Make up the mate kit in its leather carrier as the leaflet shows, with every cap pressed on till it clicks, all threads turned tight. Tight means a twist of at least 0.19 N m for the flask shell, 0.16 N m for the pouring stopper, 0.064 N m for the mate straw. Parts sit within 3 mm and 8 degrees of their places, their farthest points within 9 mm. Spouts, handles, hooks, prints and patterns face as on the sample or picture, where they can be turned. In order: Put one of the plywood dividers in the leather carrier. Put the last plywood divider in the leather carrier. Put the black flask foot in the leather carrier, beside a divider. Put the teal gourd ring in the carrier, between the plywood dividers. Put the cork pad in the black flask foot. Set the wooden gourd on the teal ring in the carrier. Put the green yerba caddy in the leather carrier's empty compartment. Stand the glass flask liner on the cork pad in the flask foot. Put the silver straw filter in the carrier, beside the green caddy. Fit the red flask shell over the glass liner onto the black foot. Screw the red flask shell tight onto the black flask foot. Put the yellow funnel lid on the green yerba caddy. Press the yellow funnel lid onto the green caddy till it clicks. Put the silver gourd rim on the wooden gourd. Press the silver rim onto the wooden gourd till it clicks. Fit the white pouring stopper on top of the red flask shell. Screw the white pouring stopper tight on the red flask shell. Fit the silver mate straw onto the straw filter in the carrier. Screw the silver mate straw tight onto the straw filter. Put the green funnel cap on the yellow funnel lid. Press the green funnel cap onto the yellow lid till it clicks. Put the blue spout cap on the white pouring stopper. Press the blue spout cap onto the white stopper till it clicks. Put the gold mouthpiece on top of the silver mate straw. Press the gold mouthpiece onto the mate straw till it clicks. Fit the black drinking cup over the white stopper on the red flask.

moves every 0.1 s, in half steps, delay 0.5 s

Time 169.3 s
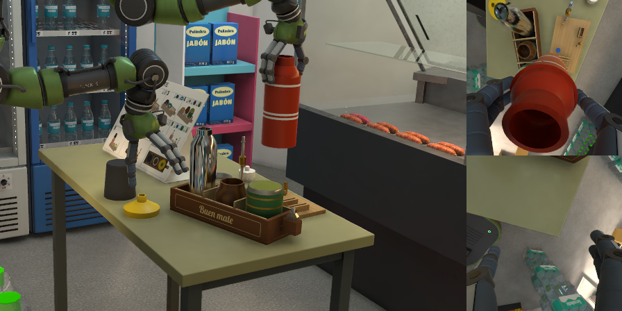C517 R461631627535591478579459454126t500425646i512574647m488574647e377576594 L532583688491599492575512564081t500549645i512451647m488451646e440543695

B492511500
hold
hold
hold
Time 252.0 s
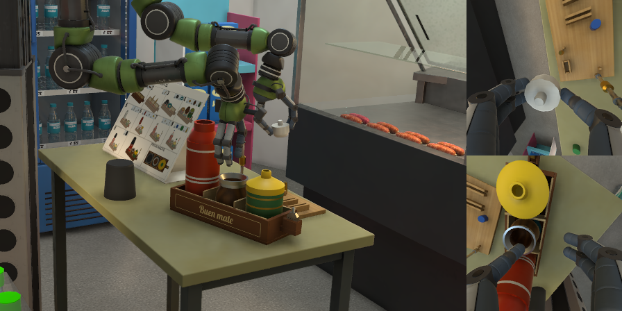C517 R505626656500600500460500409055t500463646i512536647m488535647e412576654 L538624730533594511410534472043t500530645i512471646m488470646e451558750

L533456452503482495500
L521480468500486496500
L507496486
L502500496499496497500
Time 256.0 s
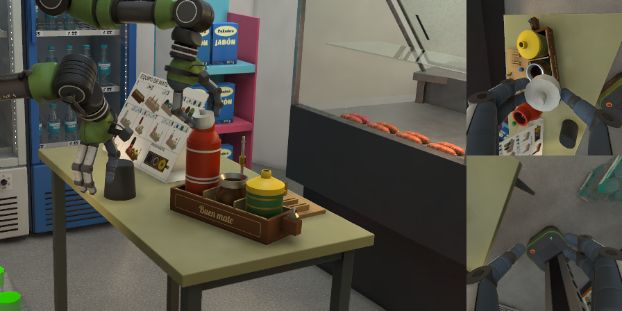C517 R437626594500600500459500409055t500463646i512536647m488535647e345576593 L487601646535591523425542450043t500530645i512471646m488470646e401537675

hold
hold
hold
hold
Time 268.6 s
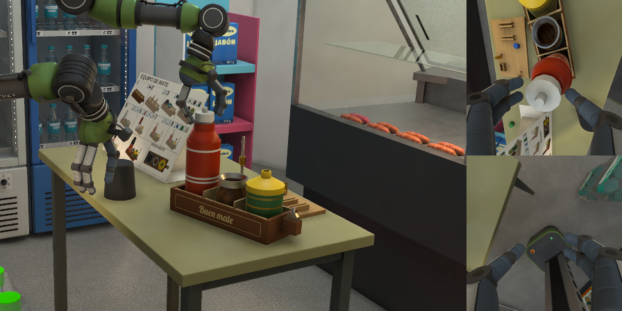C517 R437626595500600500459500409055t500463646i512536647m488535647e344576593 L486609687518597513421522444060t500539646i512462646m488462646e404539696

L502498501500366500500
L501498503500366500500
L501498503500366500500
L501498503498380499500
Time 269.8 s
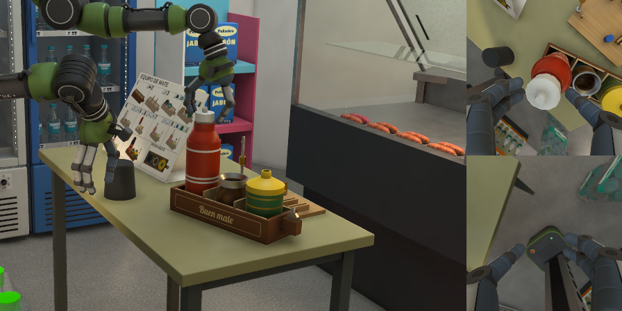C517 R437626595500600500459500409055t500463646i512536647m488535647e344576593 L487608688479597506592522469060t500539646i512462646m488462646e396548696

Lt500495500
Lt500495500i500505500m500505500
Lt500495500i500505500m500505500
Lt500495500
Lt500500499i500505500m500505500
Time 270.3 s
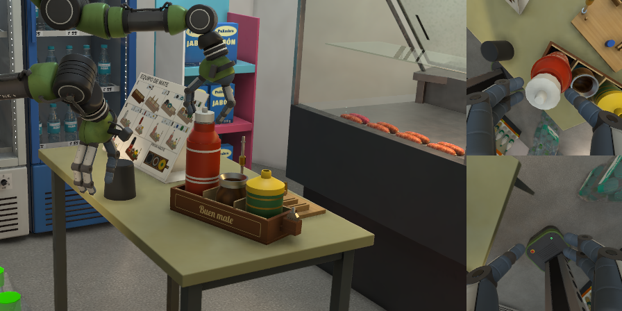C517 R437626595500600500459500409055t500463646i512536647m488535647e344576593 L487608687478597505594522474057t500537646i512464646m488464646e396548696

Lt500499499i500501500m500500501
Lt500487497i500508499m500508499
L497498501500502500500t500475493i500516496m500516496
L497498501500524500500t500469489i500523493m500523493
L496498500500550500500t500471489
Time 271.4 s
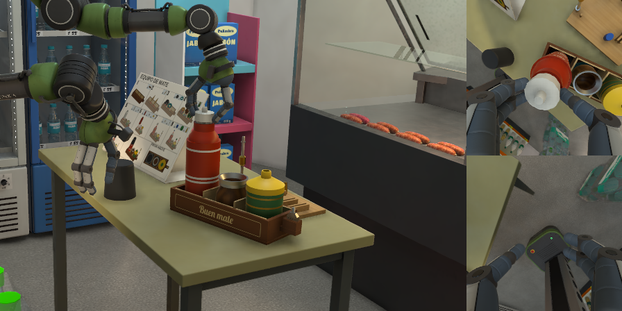C517 R437626595500600500459500409055t500463646i512536647m488535647e344576593 L487609687479597509588522459041t500529645i512470646m488471647e396548696

L493498501500636500500
L493498501500634500500
L494498504500634500500
L494498504500634500500
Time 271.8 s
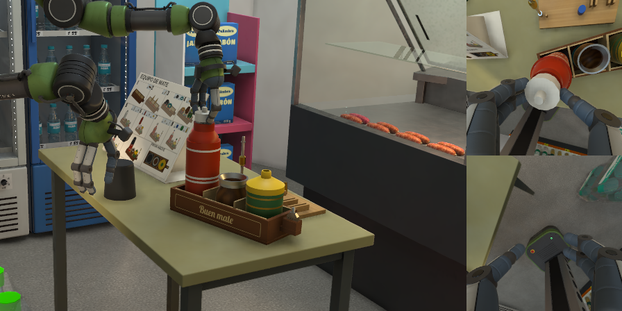C517 R437626595500600500459500409055t500463646i512536647m488535647e344576593 L486609687491597521539523411041t500529645i512470646m488471646e398547697

L494498504500634500500
L494498504500634500500
L496498504501634498500
L497498505501634498500
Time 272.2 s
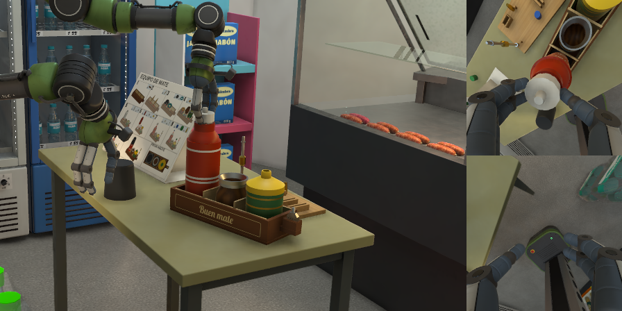C517 R437626595500600500459500409055t500463646i512536647m488535647e344576593 L486609687509597521463522410041t500529645i512470646m488471646e401543697

L497498505501634498500
L500498504503634499500
L500498504503636499500
L501498503501636498500
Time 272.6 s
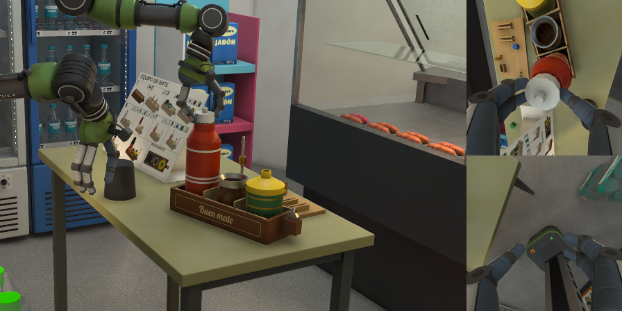C517 R437626595500600500459500409055t500463646i512536647m488535647e344576593 L486609688521598508410522463041t500529645i512470646m488471646e404539696

L501498503501636498500
L503498504501634498500
L504498502500634496500
L504498502500636496500
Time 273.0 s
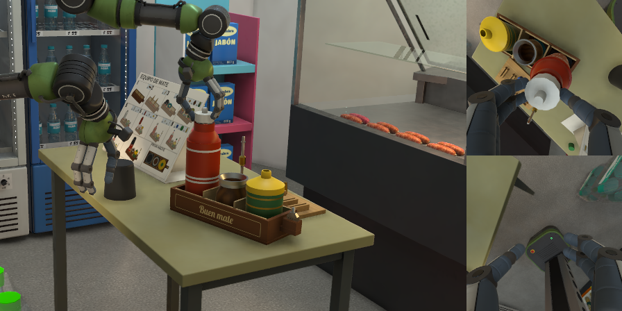C517 R437626595500600500459500409055t500463646i512536647m488535647e344576593 L486609688521597492407523528041t500529645i512470646m488471646e405538695

L504498500500636496500
L503498499500636496500
L504498497499634497500
L504498497499634497500
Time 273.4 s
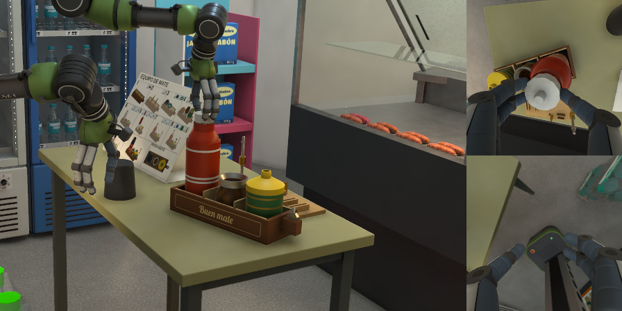C517 R437626595500600500459500409055t500463646i512536647m488535647e344576593 L486609688507597479463522590041t500529645i512470646m488471646e403540694

L504498497497634496500
L502498496497632496500
L501498498496612498500
L501498498498584499500
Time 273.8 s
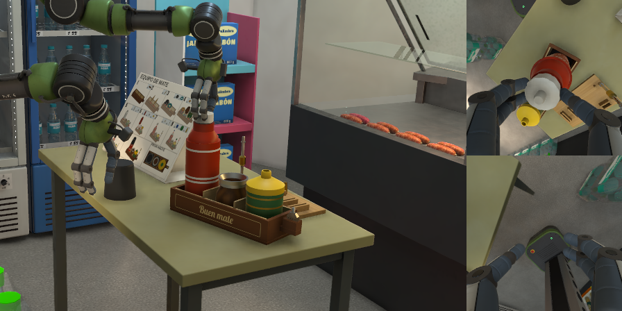C517 R437626595500600500459500409055t500463646i512536647m488535647e344576593 L486609688490597480539523589041t500529645i512470646m488471646e399544694

L501498498498550499500
hold
hold
hold
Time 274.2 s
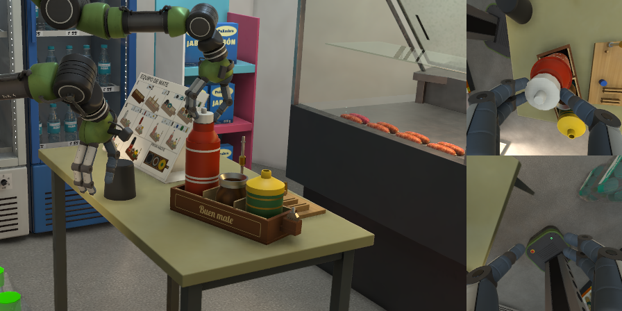C517 R437626595500600500459500409055t500463646i512536647m488535647e344576593 L487609688478597492590523536041t500529645i512470646m488471646e397547695

hold
hold
L496496500
hold
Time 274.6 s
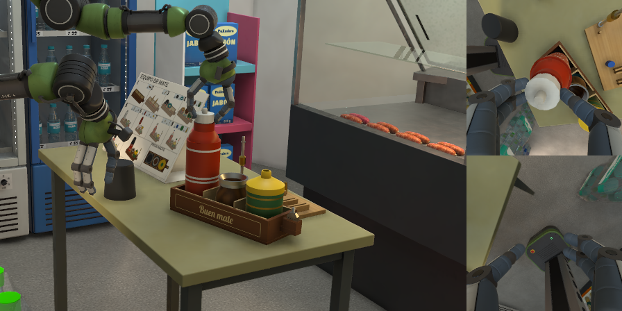C517 R437626595500600500459500409055t500463646i512536647m488535647e344576593 L487610688477597499597523508041t500529645i512470646m488471646e396548695

Lt500472490i500525492m500524492
L496496500
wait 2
Lt500485496i500513497m500513497
Lt500499500i500501500m500501500
Lt500501500i500499500m500499500
Lt500502500i500497500m500497500
Lt500502500i500496500m500496500
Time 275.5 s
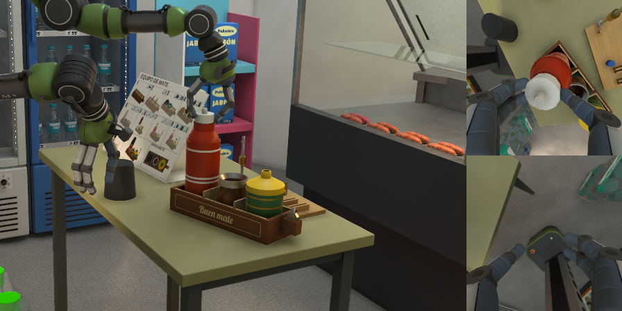C517 R437626595500600500459500409055t500463646i512536647m488535647e344576593 L487609688478597498597522508041t500529645i512470646m488471646e396548695

Lt500506500i500493500m500492500
Lt500508500m500494500
Lt500506500
hold
Lt500500501
L497498501500488500500
L496498503500464500500
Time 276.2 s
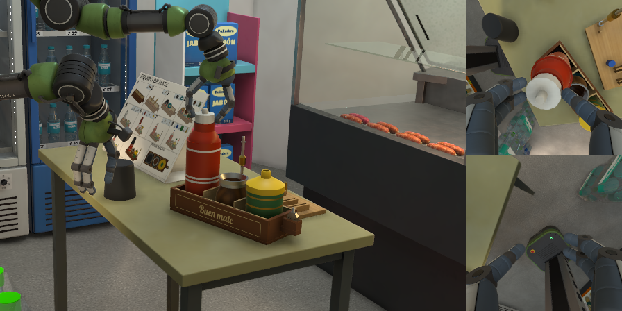C517 R437626595500600500459500409055t500463646i512536647m488535647e344576593 L487609688477597498597523508051t500534645i512466647m488466647e396548695

L496498504500432500500
L496498504500402500500
L496498504500382500500
L496498504500372500500
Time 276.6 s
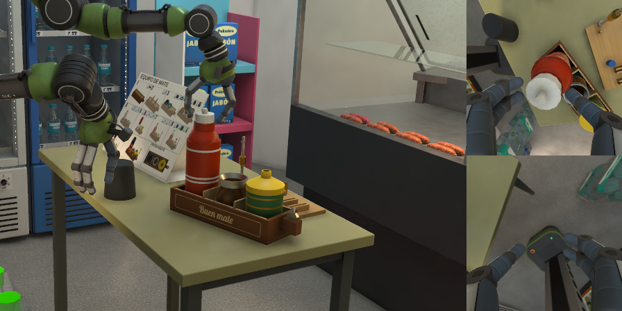C517 R437626595500600500459500409055t500463646i512536647m488535647e344576593 L487609688477597498597523508060t500540646i512462647m488462647e396548695

L494498504500368500500
L494496504500366500500
L492498503502366501500
L495498502502366501500
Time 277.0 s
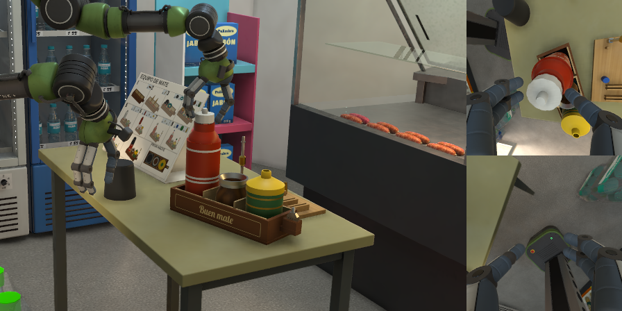C517 R437626595500600500459500409055t500463646i512536647m488535647e344576593 L487609688479597489585523547060t500539646i512462647m488462647e396548695

L495498502502368501500
L493498501500368500500
L493496501500368500500
L492498498499368502500
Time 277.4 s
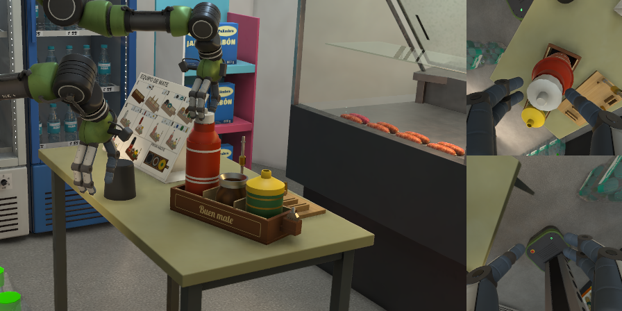C517 R437626595500600500459500409055t500463646i512536647m488535647e344576593 L486609688493597477528524593060t500539646i512462647m488462647e398545694

L494498499499368502500
L495496497499368502500
L495498497501366503500
L496498496499366502500
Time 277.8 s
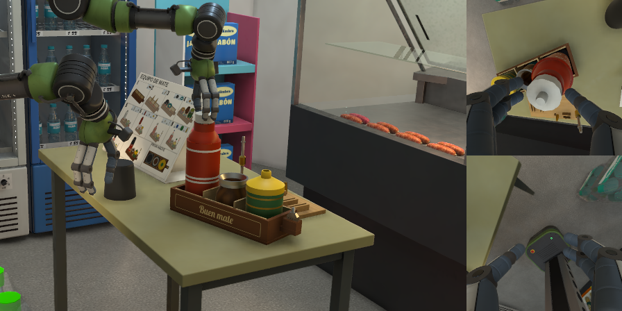C517 R437626595500600500459500409055t500463646i512536647m488535647e344576593 L486609688511597480454523586060t500539646i512462647m488462647e402541694

L496498498499366502500
L498496499500368500500
L498496499500368500500
L498498499499368502500
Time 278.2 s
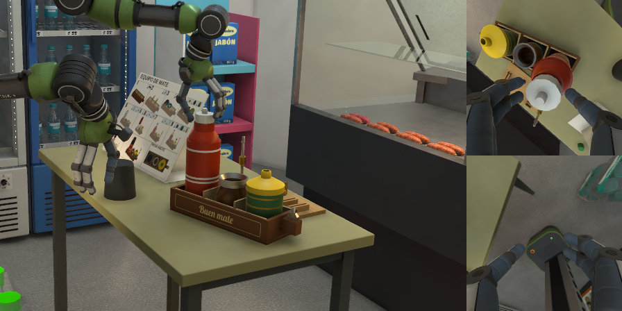C517 R437626595500600500459500409055t500463646i512536647m488535647e344576593 L486609687522597493407523528060t500539646i512462647m488462647e404538694

L499498497497366501500
L501498498497366501500
L501498498500366500500
L500498500500368500500
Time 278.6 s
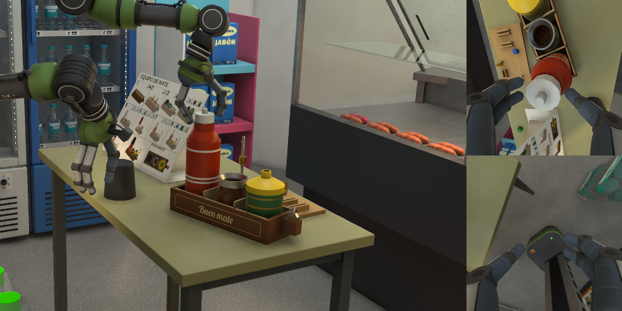C517 R437626595500600500459500409055t500463646i512536647m488535647e344576593 L486609687520597511414523454060t500539646i512462647m488462647e404538696

L500498500500368500500
L499498502498368499500
L499498502498380499500
L501498503498404499500
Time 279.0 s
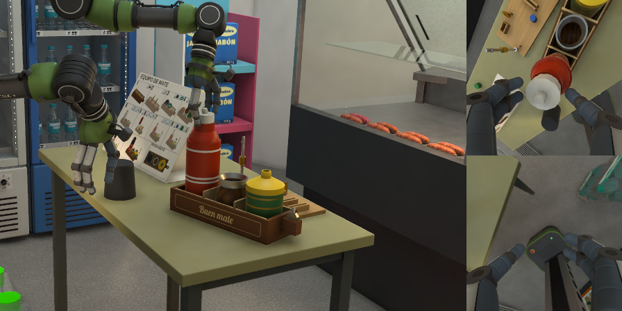C517 R437626595500600500459500409055t500463646i512536647m488535647e344576593 L486609687506597521472522407060t500539646i512462647m488462647e402541697

L499498502500436500500
L500498500501466498500
hold
hold
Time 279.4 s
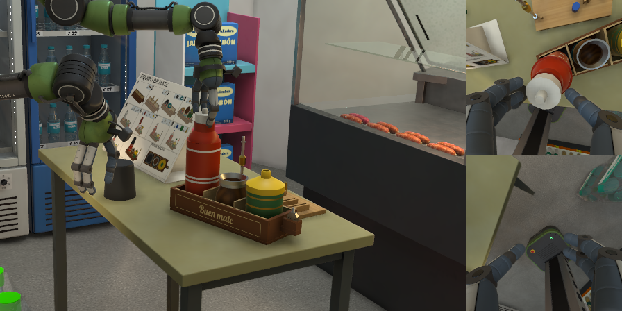C517 R437626595500600500459500409055t500463646i512536647m488535647e344576593 L487609687489597520546523414060t500539646i512462647m488462647e399545697

L496498500500500500500
hold
Lt500496500i500504500m500504500
L496500503t500495500i500505500m500505500
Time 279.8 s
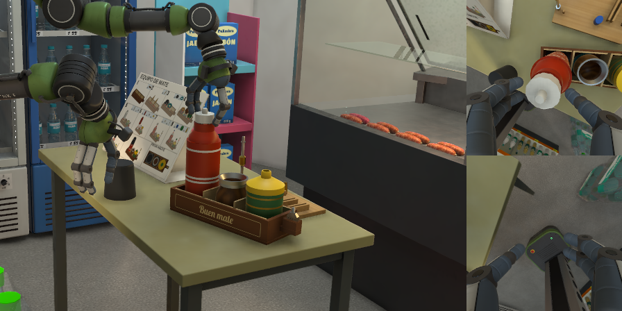C517 R437626595500600500459500409055t500463646i512536647m488535647e344576593 L487609687483597514574522436060t500539646i512462647m488462647e397547697

Lt500495500i500505500m500505500
Lt500494500i500505500m500505500
Lt500494500i500505500m500505500
Lt500494500i500505500m500505500
Lt500500499i500501500m500505500
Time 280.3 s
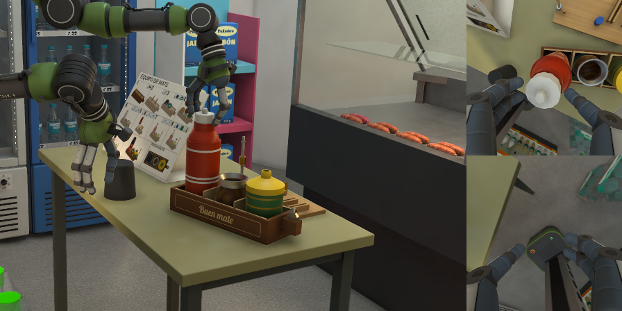C517 R437626595500600500459500409055t500463646i512536647m488535647e344576593 L487609687483597514574522437057t500537646i512464647m488464647e397547697

Lt500488496i500508498m500508498
Lt500476492i500517495m500516495
Lt500468487i500524492m500523492
L497498501500504500500t500470488i500523493
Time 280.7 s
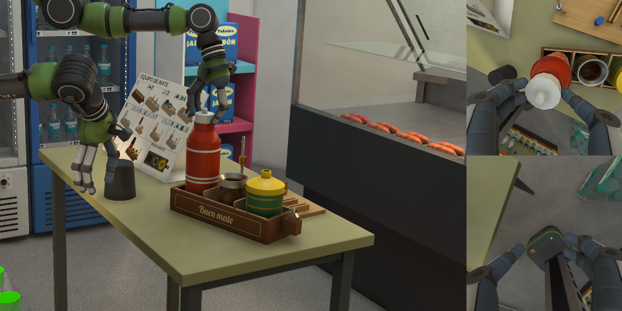C517 R437626595500600500459500409055t500463646i512536647m488535647e344576593 L487609687483597514574522437045t500532646i512469647m488470647e397547697

L496496500500522500500m500523493
L496496500500546500500t500471489
L494496499500578500500i500524493
L494498499500602500500
L494498499500618500500
L494498499500622500500
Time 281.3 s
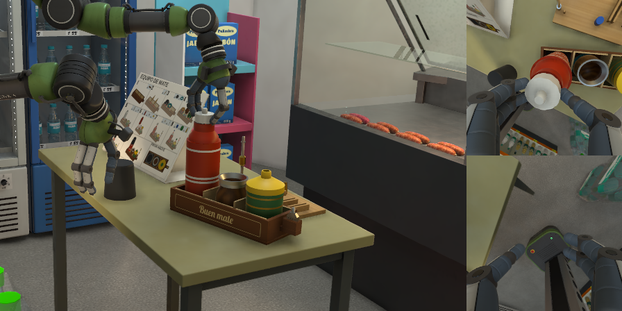C517 R437626595500600500459500409055t500463646i512536647m488535647e344576593 L487609687483597514574522436041t500529644i512470646m488471646e397547697

L493498501500624500500
L493496501500624500500
L493496501500624500500
L495496502500624500500
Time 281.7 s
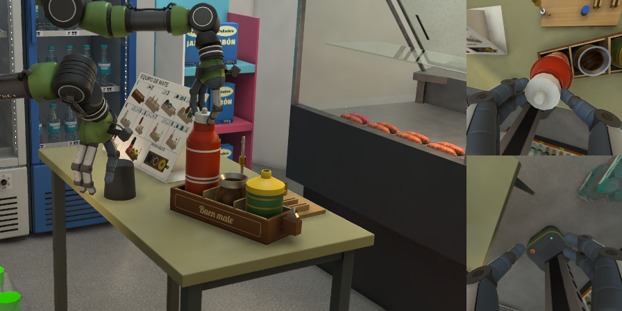C517 R437626595500600500459500409055t500463646i512536647m488535647e344576593 L486609687489597520545523414041t500529644i512470646m488471646e398546697

L494498504500624500500
L494498504500624500500
L494498504500624500500
L496496504500624500500
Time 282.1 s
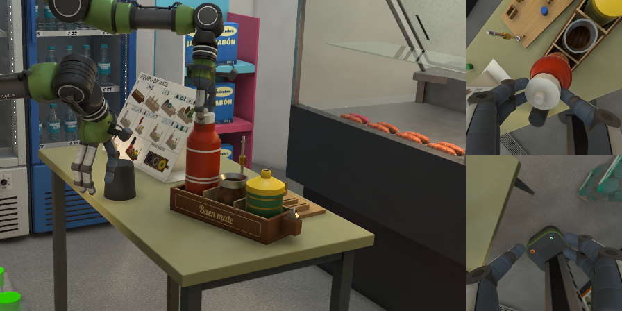C517 R437626595500600500459500409055t500463646i512536647m488535647e344576593 L486610687505597522476523406041t500529644i512470646m488471646e401543697

L496498504500624500500
L498498504500624500500
L498498504501624498500
L498498504501620498500
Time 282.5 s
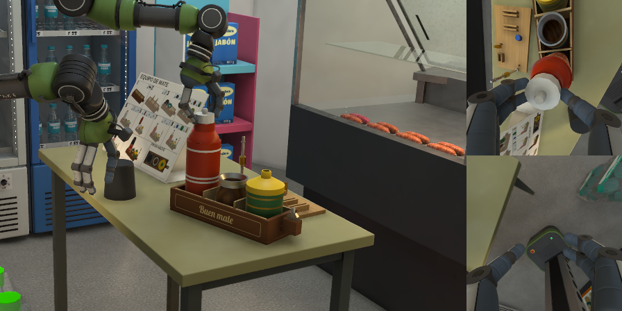C517 R437626595500600500459500409055t500463646i512536647m488535647e344576593 L486610687518597514424523439041t500529644i512470646m488471646e404539696

L496498503501602498500
L497496501500578500500
L498496499500546500500
hold
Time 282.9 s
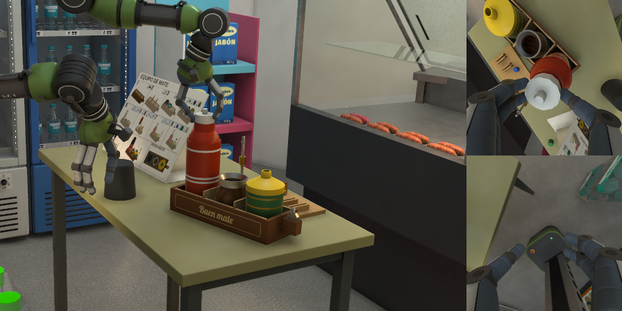C517 R437626595500600500459500409055t500463646i512536647m488535647e344576593 L486610688522597496403522513041t500529644i512470646m488471646e405537695

hold
hold
hold
hold
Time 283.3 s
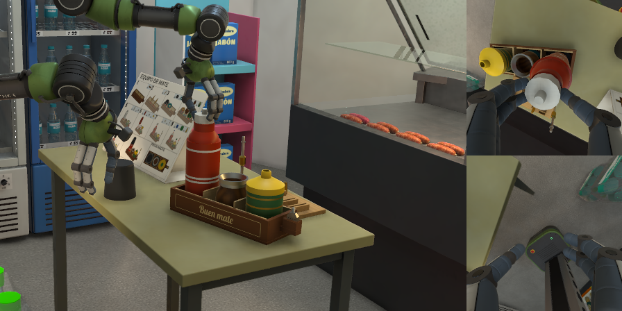C517 R437626595500600500459500409055t500463646i512536647m488535647e344576593 L486610688516597484429522567041t500529644i512470646m488471646e404539694

L497498501498540499500
L499498502498572499500
L498498504500570500500
L497498501501542498500
hold
